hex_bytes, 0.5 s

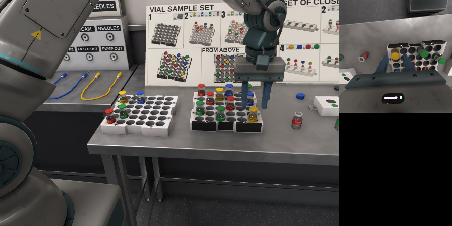R 199 348 603, 0 100 0, -99 0 14, 40. Base. Camera 426, -3 51 86, 100 6 0

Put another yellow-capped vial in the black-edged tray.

8F399C2E4800800800117800800800
